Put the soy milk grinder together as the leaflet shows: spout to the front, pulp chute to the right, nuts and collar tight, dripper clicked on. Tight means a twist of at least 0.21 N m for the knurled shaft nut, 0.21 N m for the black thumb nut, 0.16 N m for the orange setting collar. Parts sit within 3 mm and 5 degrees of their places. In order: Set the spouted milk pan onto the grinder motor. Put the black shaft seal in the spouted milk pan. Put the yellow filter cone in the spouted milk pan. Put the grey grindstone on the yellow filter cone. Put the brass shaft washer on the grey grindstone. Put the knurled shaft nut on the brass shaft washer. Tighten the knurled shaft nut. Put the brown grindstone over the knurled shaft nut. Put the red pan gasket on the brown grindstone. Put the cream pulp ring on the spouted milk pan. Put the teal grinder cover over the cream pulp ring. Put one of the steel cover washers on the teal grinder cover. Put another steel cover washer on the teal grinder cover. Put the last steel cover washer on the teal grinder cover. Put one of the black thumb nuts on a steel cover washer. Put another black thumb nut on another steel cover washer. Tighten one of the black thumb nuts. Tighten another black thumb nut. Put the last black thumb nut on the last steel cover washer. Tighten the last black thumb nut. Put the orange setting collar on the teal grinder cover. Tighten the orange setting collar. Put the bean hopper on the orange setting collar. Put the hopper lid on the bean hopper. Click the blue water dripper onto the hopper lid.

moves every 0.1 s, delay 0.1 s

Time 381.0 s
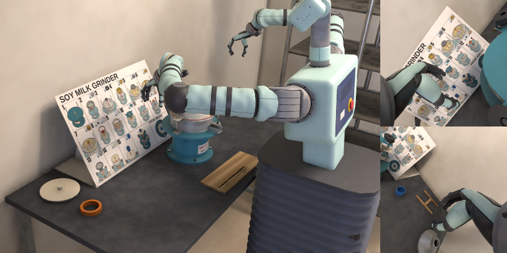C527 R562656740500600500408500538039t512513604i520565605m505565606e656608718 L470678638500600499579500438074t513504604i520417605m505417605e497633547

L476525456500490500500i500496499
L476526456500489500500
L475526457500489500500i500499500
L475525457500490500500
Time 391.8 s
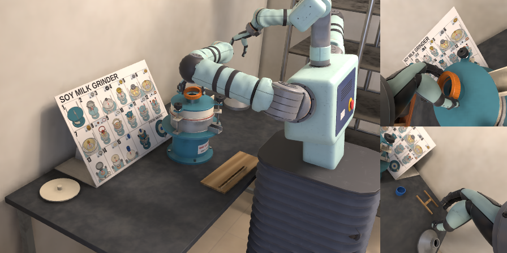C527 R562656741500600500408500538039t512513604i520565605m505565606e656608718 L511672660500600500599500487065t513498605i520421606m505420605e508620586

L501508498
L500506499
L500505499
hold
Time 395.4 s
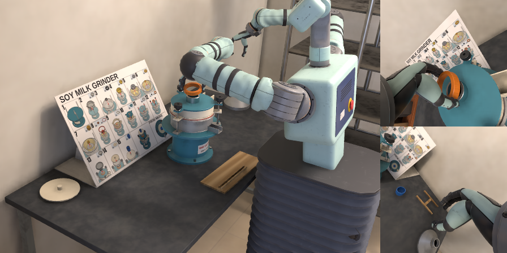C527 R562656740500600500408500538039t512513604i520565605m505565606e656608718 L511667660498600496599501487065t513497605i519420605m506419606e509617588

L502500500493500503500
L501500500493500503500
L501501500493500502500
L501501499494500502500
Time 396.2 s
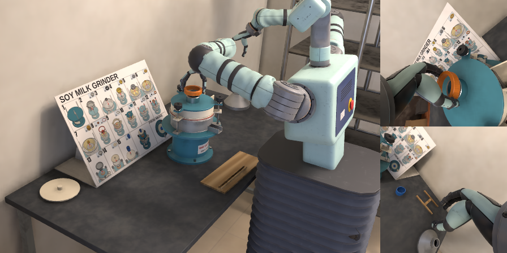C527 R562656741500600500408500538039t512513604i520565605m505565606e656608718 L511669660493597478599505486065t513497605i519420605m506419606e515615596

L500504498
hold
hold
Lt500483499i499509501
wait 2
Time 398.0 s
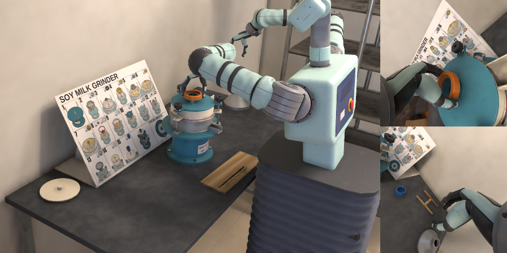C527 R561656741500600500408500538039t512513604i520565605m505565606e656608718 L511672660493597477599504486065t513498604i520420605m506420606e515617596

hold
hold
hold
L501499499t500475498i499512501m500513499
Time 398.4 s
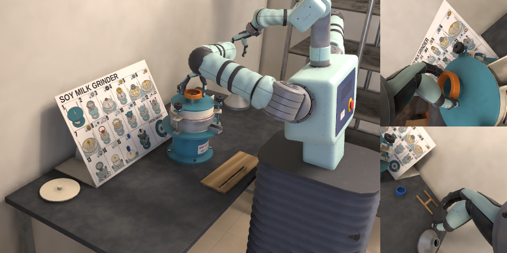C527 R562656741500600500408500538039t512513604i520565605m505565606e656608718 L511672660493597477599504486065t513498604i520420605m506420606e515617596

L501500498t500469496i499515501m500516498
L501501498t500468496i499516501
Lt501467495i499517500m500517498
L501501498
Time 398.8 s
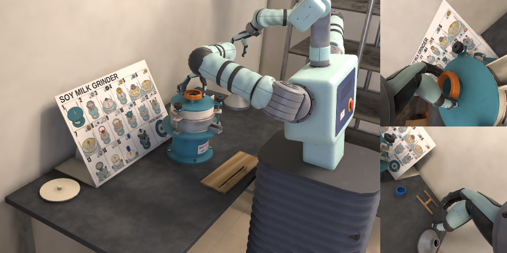C527 R562656741500600500408500538039t512513604i520565605m505565606e656608718 L512673660493597477599504486064t512497604i520421606m506420605e515617596

L501501498
L500501498
L500501498
hold
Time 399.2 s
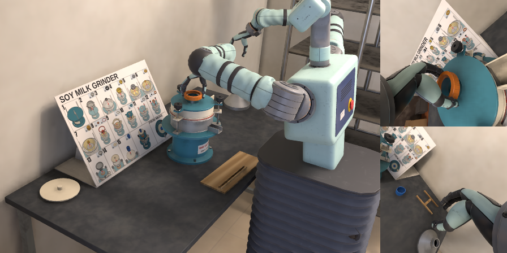C527 R562656741500600500408500538039t512513604i520565605m505565606e656608718 L512674660493597477599504486064t512497604i520421605m506420605e515618596

L501500498
L501501498
L501501498
L500501498
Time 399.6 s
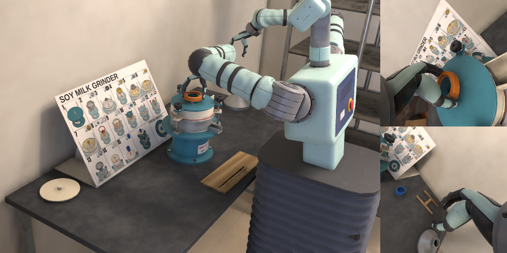C527 R562656741500600500408500538039t512513604i520565605m505565606e656608718 L512675660493597477599504486064t512497604i520421605m506420605e515618596

hold
L501500498t503467495
L501500498
L501501498
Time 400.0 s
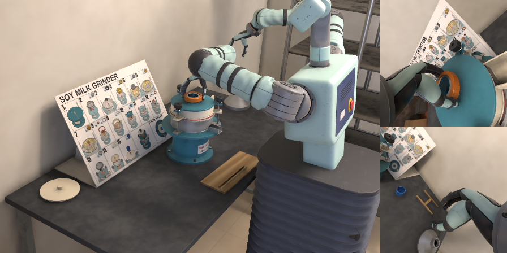C527 R562656741500600500408500538039t512513604i520565605m505565606e656608718 L512676660493597477599504486064t513497605i520421605m506420605e515619596

hold
L501500499
L501500498
L501500498
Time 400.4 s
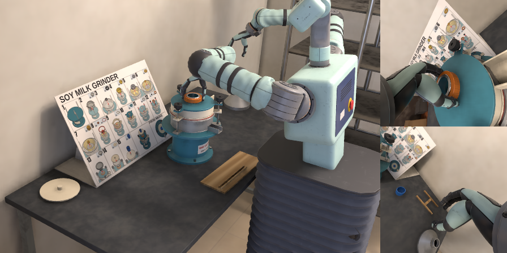C527 R562656740500600500408500538039t512513604i520565605m505565606e656608718 L512677660492597477599505486064t513497605i520421605m506420605e515619597

hold
L501501498
L500501498
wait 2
L500501499
hold
L500500498
L501499497
L500499498
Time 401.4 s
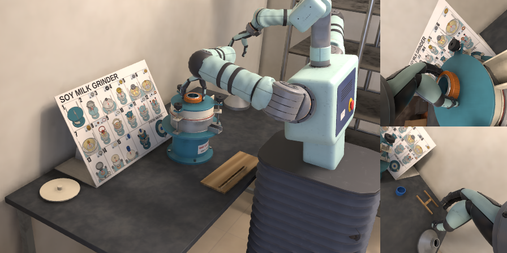C527 R562656740500600500408500538039t512513604i520565605m505565606e656608718 L512677660492597477599505486064t513497605i520421605m505420605e515619597

L500498498
L500497498
hold
L500497499
L501497500
hold
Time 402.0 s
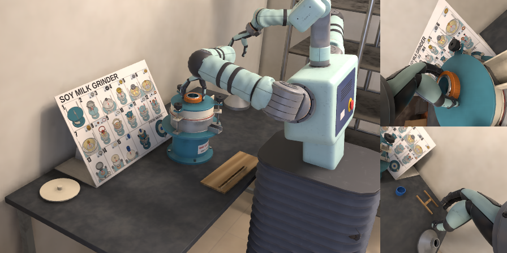C527 R562656740500600500408500538039t512513604i520565605m505565606e656608718 L511676660493597477599504486064t513497605i520421605m506420605e515619597

L501499499
L501500499
L500502499
L500502499
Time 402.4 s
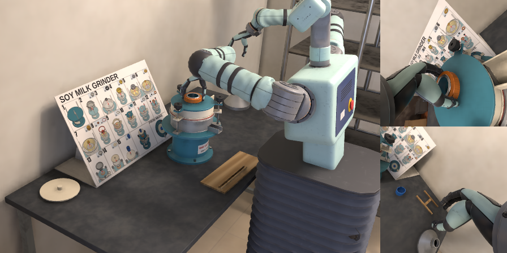C527 R562656740500600500408500538039t512513604i520565605m505565606e656608718 L512677660492597478599505486064t513497605i520421605m505420605e515619597

L501502499
hold
L501501498
hold
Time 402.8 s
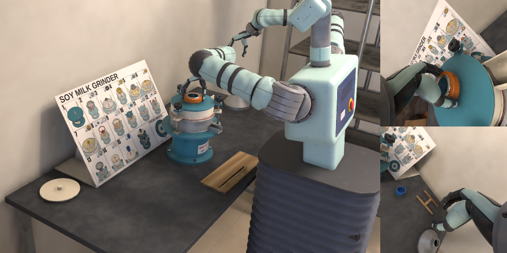C527 R562656740500600500408500538039t512513604i520565605m505565606e656608718 L512677660492597478599505486064t512497605i520421605m505420605e515619597

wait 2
L502500498
L502499498
L501499498
L501500498
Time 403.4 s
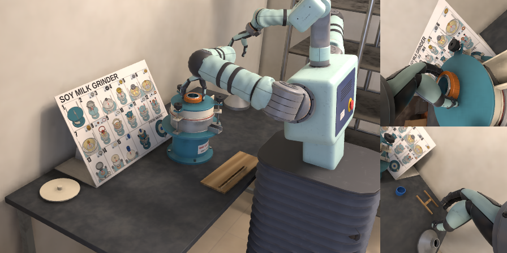C527 R562656741500600500408500538039t512513604i520565605m505565606e656608718 L512677660492597477599505486064t512497605i520421605m505420605e515619597

L501501498
hold
L501501498
L502500497
L502500496
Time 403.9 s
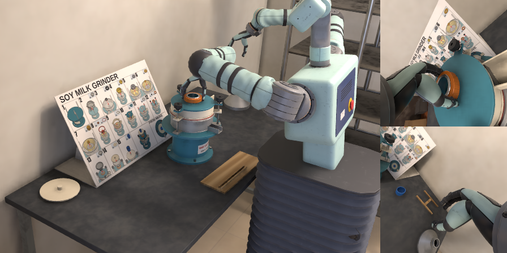C527 R562656741500600500408500538039t512513604i520565605m505565606e656608718 L512677660492597478599505486064t513496605i520421605m505419605e515619597

hold
L502498496t502468495i497518500m500518498
L501498497
L501500498
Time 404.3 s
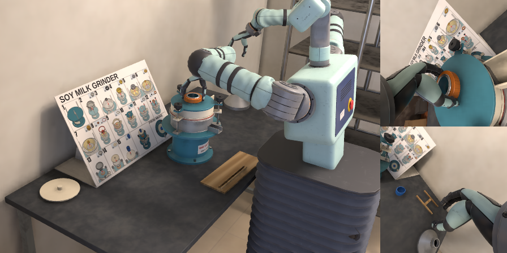C527 R562656741500600500408500538039t512513604i520565605m505565606e656608718 L512677660492597478599504486064t514497605i520421605m506420605e515619596

L501501498
hold
L501502498
L501502497
L499500496
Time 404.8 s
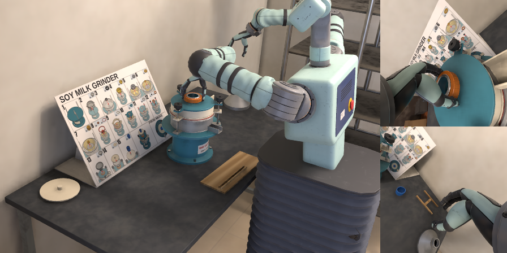C527 R562656740500600500408500538039t512513604i520565605m505565606e656608718 L512677660492597478599505486064t514496605i520420605m505420605e515619597

L500500498
hold
L501501498
hold
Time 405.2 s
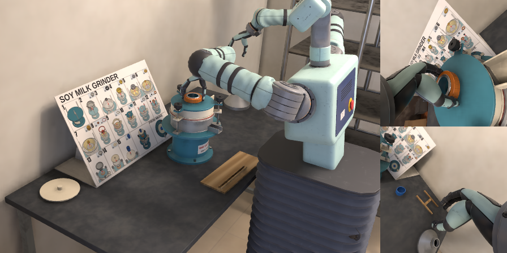C527 R562656740500600500408500538039t512513604i520565605m505565606e656608718 L512677660492597478599504486064t514497605i519421605m505420605e515619597

L501502498
L500501498
L499500498t500468495
L500500498
hold
L500501498
hold
L500502498
L499501498
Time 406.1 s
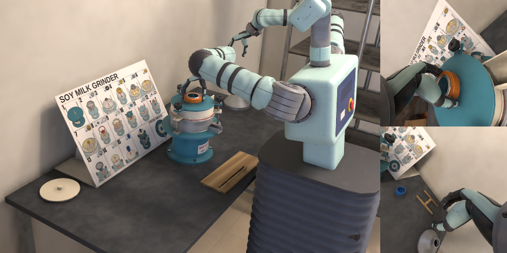C527 R562656740500600500408500538039t512513604i520565605m505565606e656608718 L511677660492597478599505486064t513497604i519421605m505420605e515619597

L499500499
L500500499
hold
L500501498
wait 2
L500500499
L500500500
hold
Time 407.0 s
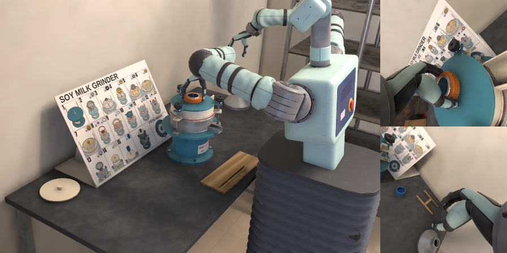C527 R562656740500600500408500538039t512513604i520565605m505565606e656608718 L511677660492597477599505487064t511497604i519421605m505420605e515619597

L501498499
hold
L500500499
hold
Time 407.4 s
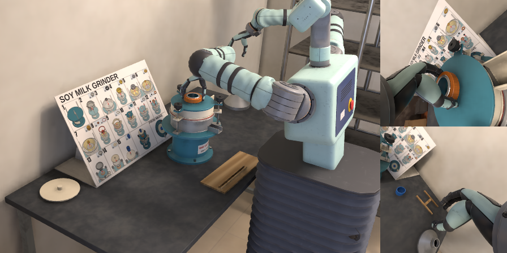C527 R562656740500600500408500538039t512513604i520565605m505565606e656608718 L511677661492597477599505486064t511497604i519421605m505420605e515619597

L501501499
L501502498
L500502499
L500501500
hold
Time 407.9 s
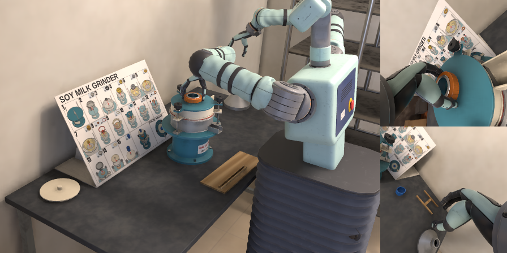C527 R562656740500600500408500538039t512513604i520565605m505565606e656608718 L511677661492597478599505487064t510497604i519421605m505420605e515619597

hold
L501501498t504467495i499516501m501517499
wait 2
L502500499
L502499498
L501500497
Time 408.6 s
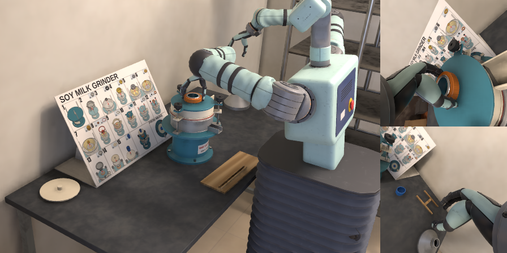C527 R562656740500600500408500538039t512513604i520565605m505565606e656608718 L512677661492597478599505486064t511497604i519421606m505419605e515619597

Lt505468495i499518500
L501501498
L501502498
L502501498
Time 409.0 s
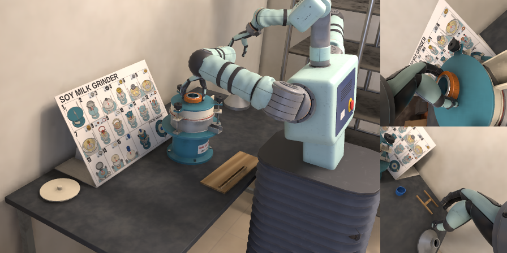C527 R562656740500600500408500538039t512513604i520565605m505565606e656608718 L512677660492597478599505486064t512497604i520421605m506420605e515619597

L503500498
L502500498
L501500498
L501501498
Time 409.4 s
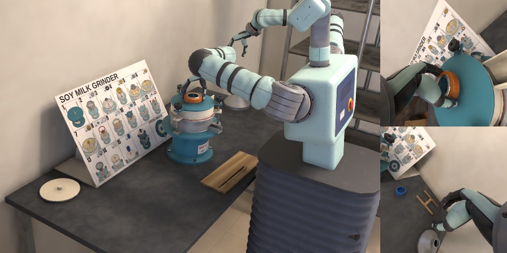C527 R562656741500600500408500538039t512513604i520565605m505565606e656608718 L512677660492597478599505486064t513496604i520420605m506419605e515618597

hold
L500501498
L501501498
L502500497
L503500497
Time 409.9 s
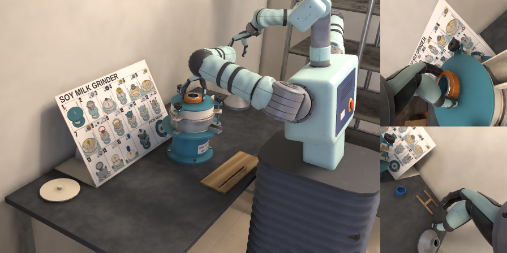C527 R562656741500600500408500538039t512513604i520565605m505565606e656608718 L512677660492597478599505486064t513496604i520420605m506419605e515618597

L503499496
L502498496
L501499497
L501500498
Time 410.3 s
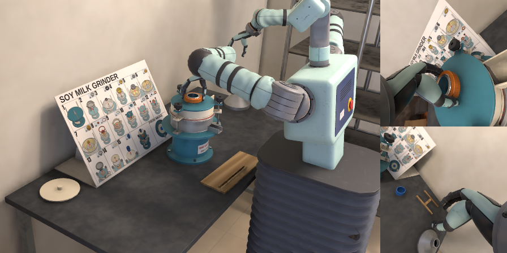C527 R562656741500600500408500538039t512513604i520565605m505565606e656608718 L512677660492597478599505486064t514496604i520420605m506419605e515618596

hold
L501501498
hold
L502502497
L502501496
L501500496
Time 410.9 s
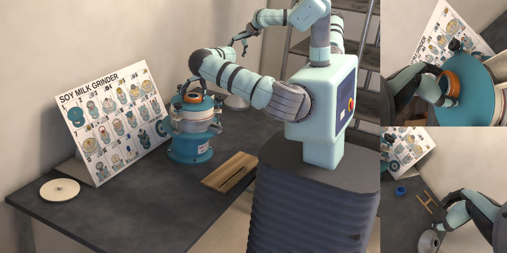C527 R562656741500600500408500538039t512513604i520565605m505565606e656608718 L512677660492597478599505486064t515496604i520420605m506419605e515618596

L500500497
L500500498t500469495
hold
L500501498
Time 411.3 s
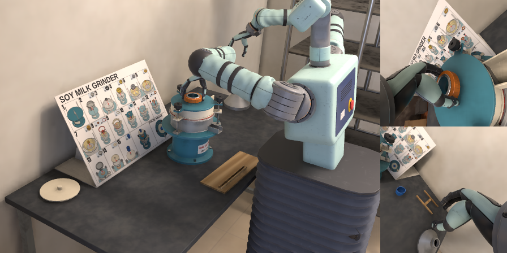C527 R562656740500600500408500538039t512513604i520565605m505565606e656608718 L512677660492597478599505486064t514496604i520420605m506419605e515618596

L500502498
L501502497
L500500495
L499499496
L499500498
L499501498
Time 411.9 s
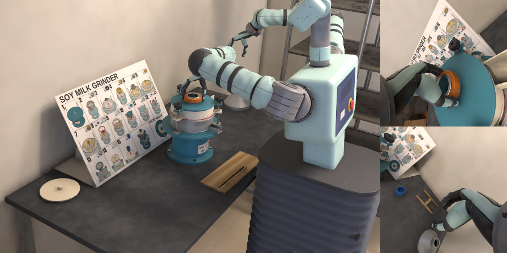C527 R562656741500600500408500538039t512513604i520565605m505565606e656608718 L512677660493597478599504486064t515497604i520421605m506420605e515618596

hold
L499502498
hold
L499501497t499468495
L498500497
L498500498
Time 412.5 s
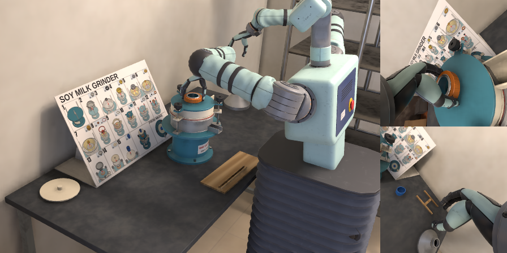C527 R562656741500600500408500538039t512513604i520565605m505565606e656608718 L511677660492597478599505486064t514497604i520421605m506420605e515618596

L499501498
hold
L500501498
L499501498
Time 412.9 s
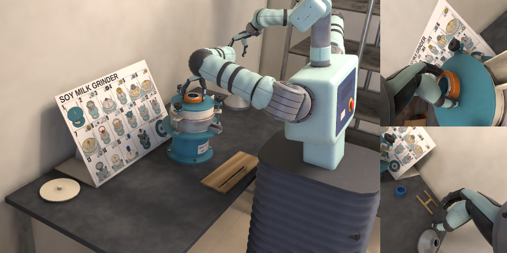C527 R562656740500600500408500538039t512513604i520565605m505565606e656608718 L511677660492597478599505486064t513497604i520421605m506420605e515618597

L498500498
L497499497
L497499496
L497498498
L498499499
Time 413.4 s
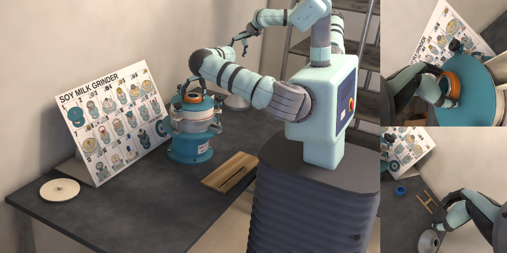C527 R562656741500600500408500538039t512513604i520565605m505565606e656608718 L511677660493597478599504486064t513498604i520422605m506421605e515618596

L499500499
Li498515500m500515498
L500501499
L500502499
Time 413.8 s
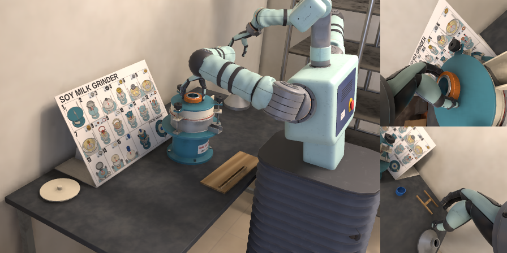C527 R562656740500600500408500538039t512513604i520565605m505565606e656608718 L511677660492597478599505486064t512498604i520422606m506421605e515619597

L499501498
L497500498
L498499498
L499499498
L500500499
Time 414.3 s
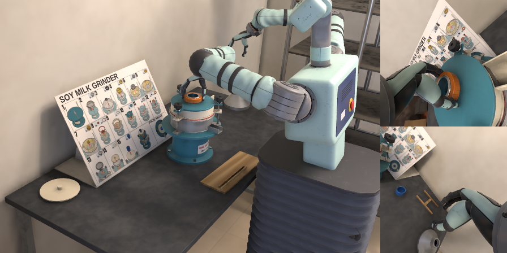C527 R562656741500600500408500538039t512513604i520565605m505565606e656608718 L511677660492597478599505486064t511498604i519422605m505421605e515619597

L500501499
L500501498t503466495
L500502498
L499501499
L500500499
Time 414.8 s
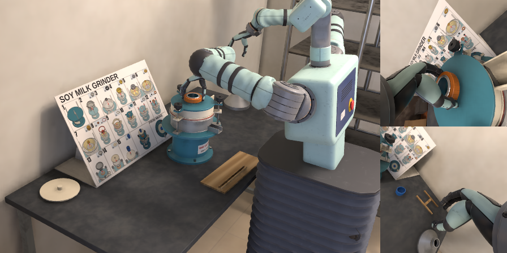C527 R562656740500600500408500538039t512513604i520565605m505565606e656608718 L511677661492597478599505487064t511498604i519422605m505421605e515619597

hold
L501500498
L501501498
hold
Lt504466495m500516499
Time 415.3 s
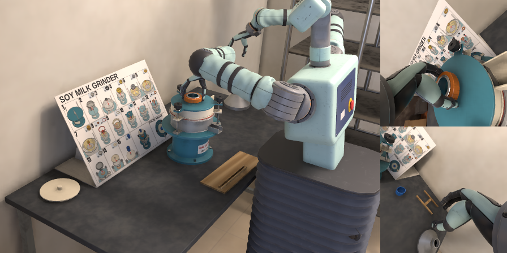C527 R562656740500600500408500538039t512513604i520565605m505565606e656608718 L511677661492597478599505486064t511498604i519422605m505420605e515618597

L500501499
L501500500
L502499500
hold
L501498499
L501499498t506467495m501517499
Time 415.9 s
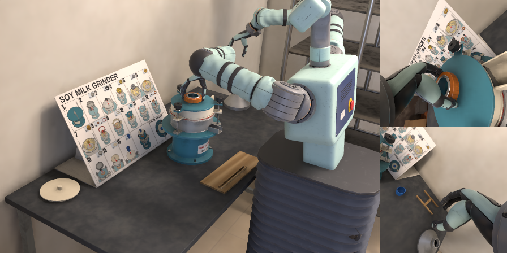C527 R561656740500600500408500538039t512513604i520565605m505565606e656608718 L511677661492597478599505487064t511497604i519422605m505420605e516618597

hold
L501500499
L501501499
L501502499
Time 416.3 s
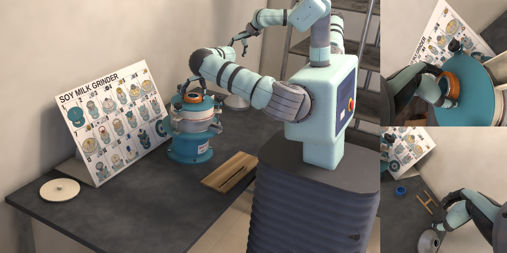C527 R562656740500600500408500538039t512513604i520565605m505565606e656608718 L511677660492597478599505486064t512497604i519421605m505420605e516618597

L502501499
L503500500
L502499499
L501500498
hold
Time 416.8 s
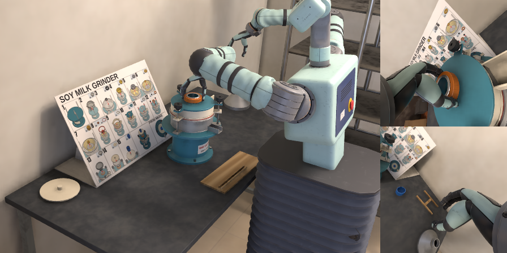C527 R561656740500600500408500538039t512513604i520565605m505565606e656608718 L512677660492597478599505486064t512497604i519421605m505420605e516618597

L501500498
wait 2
L500498499t502482499i499509501m500510500
Lt500498500i500501500m500501500
Lt500501500i500499500m500499500
